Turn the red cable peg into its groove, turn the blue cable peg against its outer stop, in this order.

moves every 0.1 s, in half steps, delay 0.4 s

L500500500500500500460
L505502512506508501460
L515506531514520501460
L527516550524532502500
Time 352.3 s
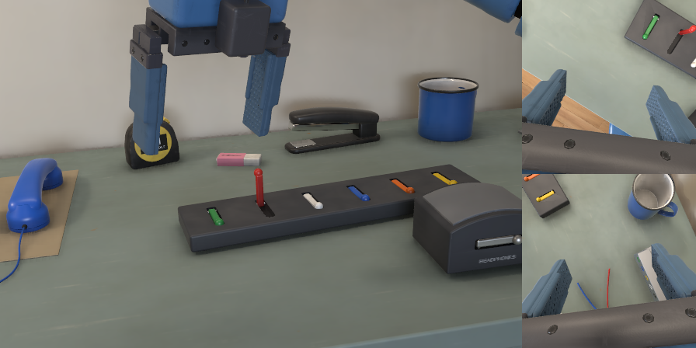C522 R599528448453587515508487599094e660505372 L487540375481597516582507557094e564509328

L538526567535542505460
L543534574539542507460
L543542578541536508460
L536542569539526508460
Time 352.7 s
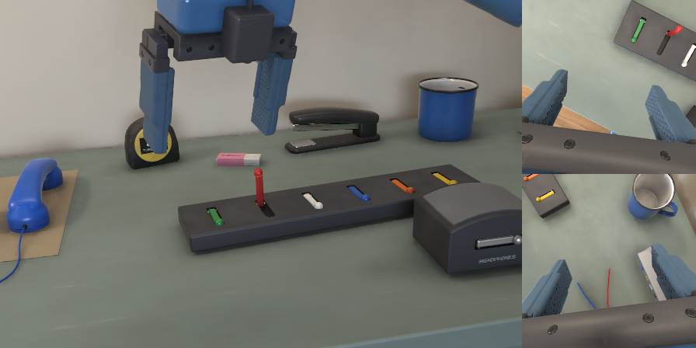C522 R599529448453587515508487599094e660505372 L489542379482595525587504548085e565509327

L529538554531516507466
L519524532521508506500
L509510513
hold
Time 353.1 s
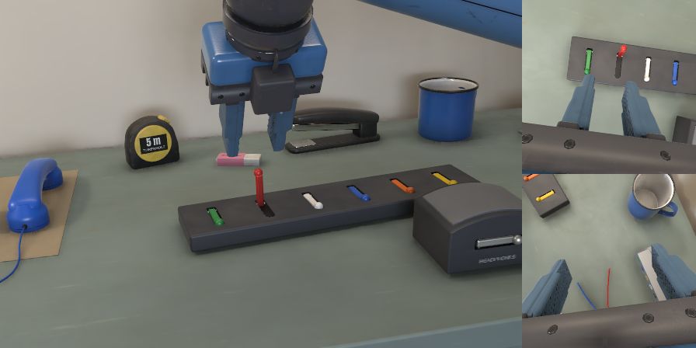C522 R599528448453587515508487599094e660505372 L498550396489583554598499522027e572509324

hold
L498500504
L490502527508502501500
L485504552514502501500
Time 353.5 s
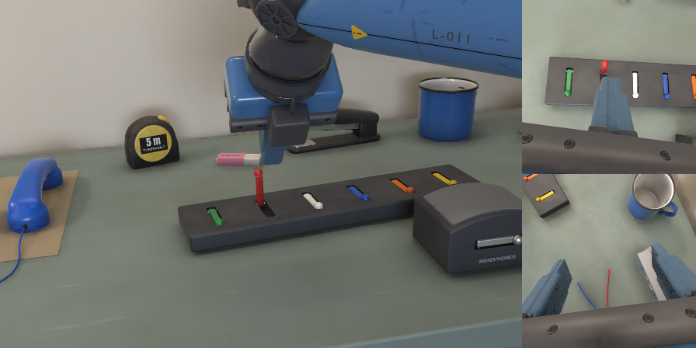C522 R599528448453587515508487599094e660505372 L501554402489575565599500517000e575508321

L480510568514502501500
L480518568510500501500
L486524547506500501500
L494526521
L502520496
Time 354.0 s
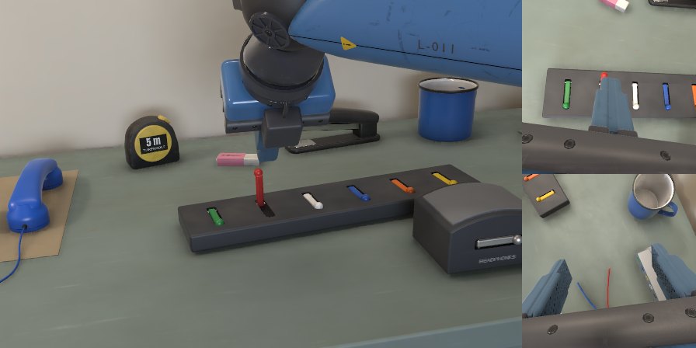C522 R599528448453587515508487599094e660505372 L499555407489572569599500516000e572509323

L510514477
L511510469
L511510467
L509514469
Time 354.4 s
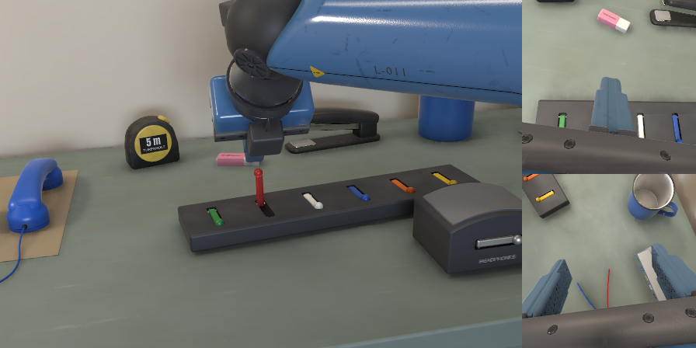C522 R599529448453587515508487599094e660505372 L496560418489568572599500515000e565509328

L507516471
L506518473
L506520477
L504516482
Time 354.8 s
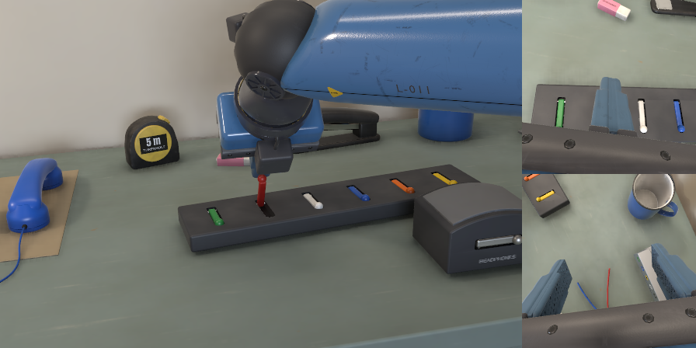C522 R599528448453587515508487599094e660505372 L498562412489568573599500515000e569509325

L503514486
L501512490
L501510494
hold
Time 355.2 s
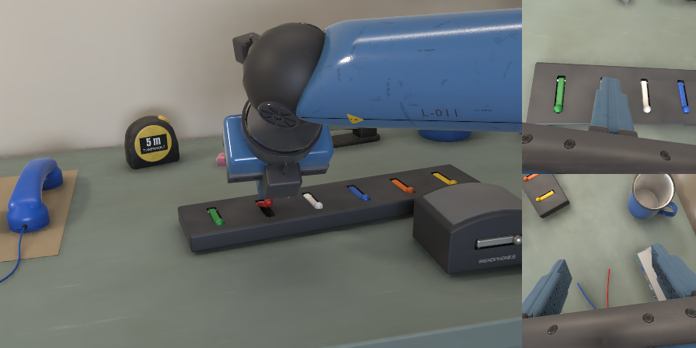C522 R599529448453587515508487599094e660505372 L499566407489568572599500515000e572509323

hold
L502510500
hold
L504508502496500498510
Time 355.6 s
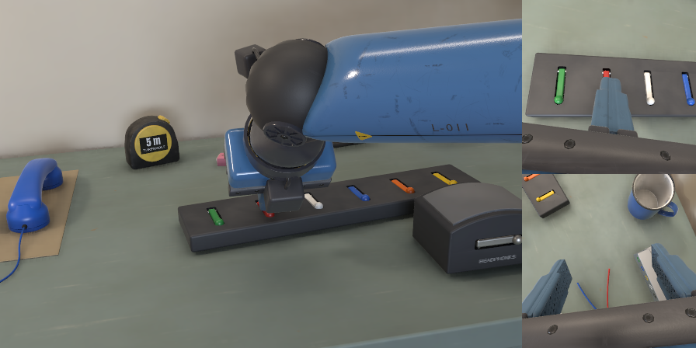C522 R599528448453587515508487599094e660505372 L499568405489568573599500515000e573509323

L514496505484498495500
L529486507469498493519
L541482512461496492500
L555486513455496492500
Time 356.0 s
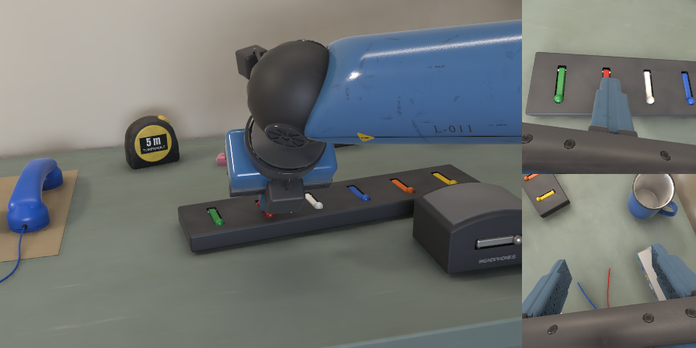C522 R599528448453587515508487599094e660505372 L499568404488568573599500515000e573509323

L563494512453494492500
L565500512451494490500
L566506514451494488500
L561508512453494490500
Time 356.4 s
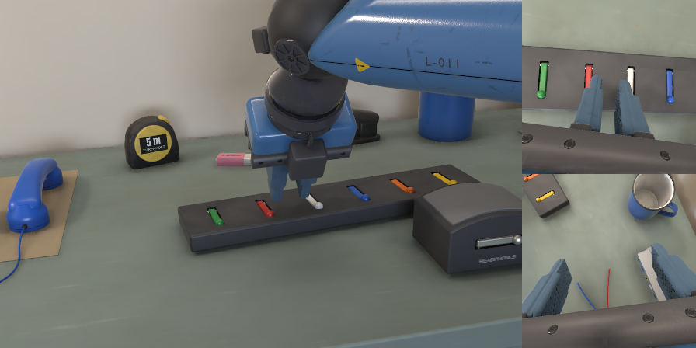C522 R599529448453587515508487599094e660505372 L507566406491583555598499518019e572509322

L547512510459496490500
L533512505465498491500
L516508503480498496500
hold
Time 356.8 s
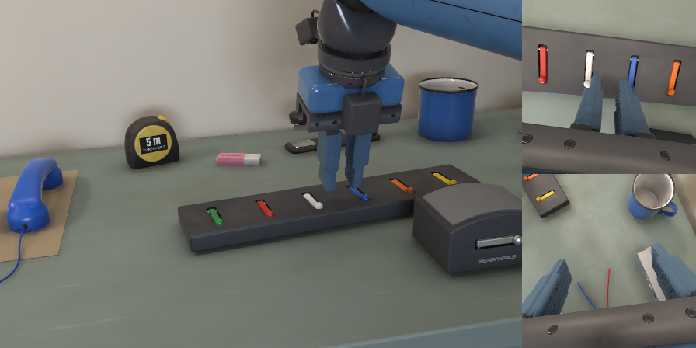C522 R599528448453587515508487599094e660505372 L521566409496598521597500523019e566509327

L502500498500500498500
hold
hold
L500510500
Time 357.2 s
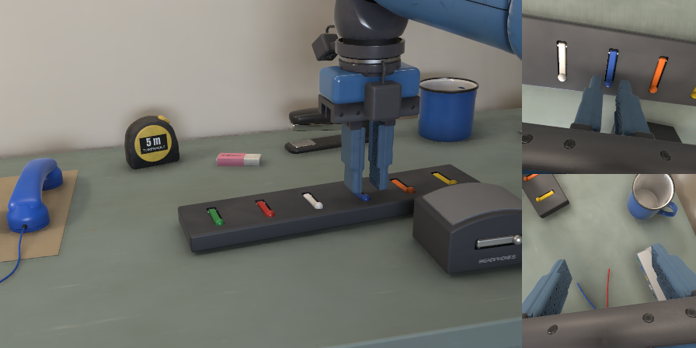C522 R599529448453587515508487599094e660505372 L527568410499600500597501525019e561508338

L500518500
L500518500
L498514500
hold
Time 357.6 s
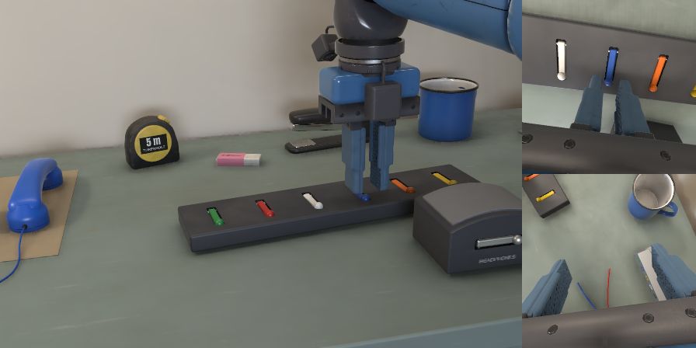C522 R599528448453587515508487599094e660505372 L527569410500600500597500525019e561508338

L500504498500500500496
hold
hold
hold
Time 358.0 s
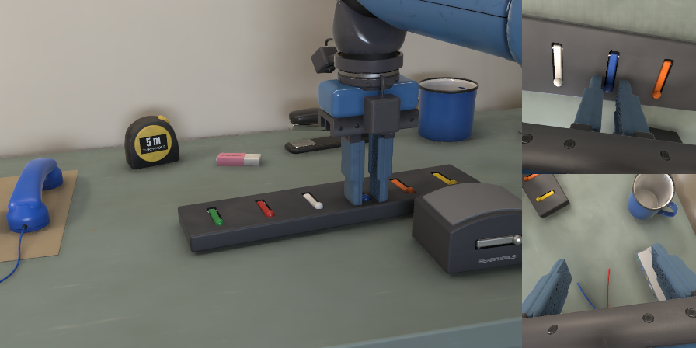C522 R599528448453587515508487599094e660505372 L527572410500600500597500525019e561508338

L500504500500500500496
hold
L500504500500500500497
hold
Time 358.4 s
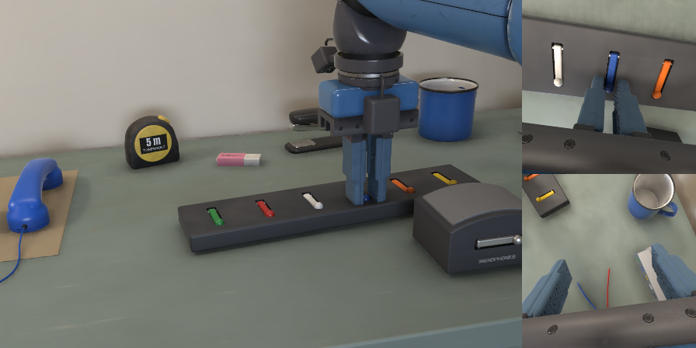C522 R599528448453587515508487599094e660505372 L527572410500600500597500525016e561508338

L500504498500500500497
hold
hold
L500498500
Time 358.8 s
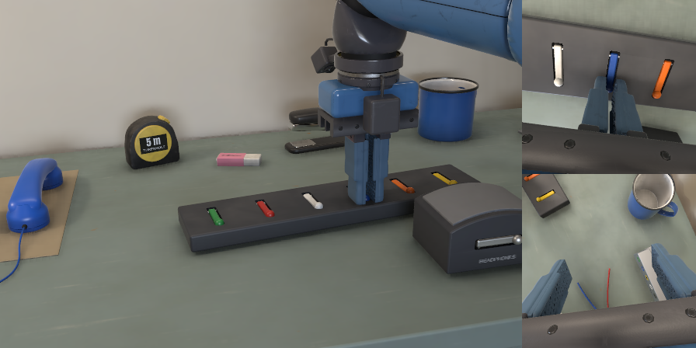C522 R599528448453587515508487599094e660505372 L527572410500600500597500525010e561508338

L500490502
L499480506506500501500
L497474510512500503500
L495474516518500504500
L494476521523500506500
L492480525523500506500
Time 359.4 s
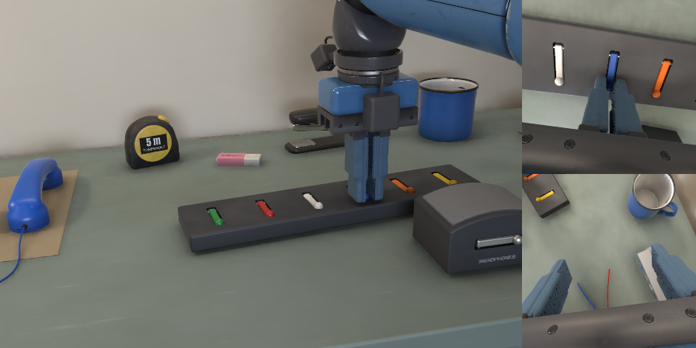C522 R599529448453587515508487599094e660505372 L527571410500600500597500525010e561508338

L492486527523500506500
L493492529523500506500
L492498525520500504500
L494502519516500505500
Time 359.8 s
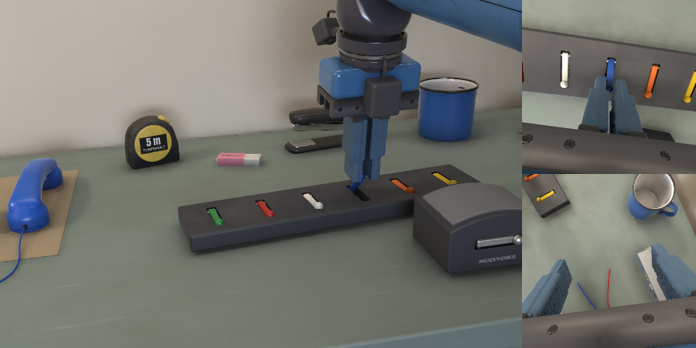C522 R599528448453587515508487599094e660505372 L526565414496599514597500525010e563509334

L495502514510500503500
L499504508506500501500
hold
hold
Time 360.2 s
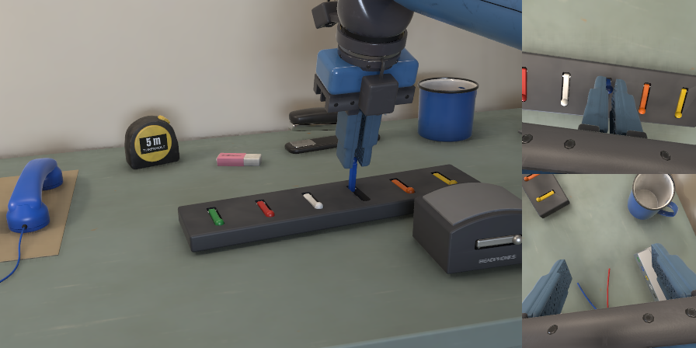C522 R599528448453587515508487599094e660505372 L524563419493595529597500525010e564509331

L498502502
L500500502
hold
hold
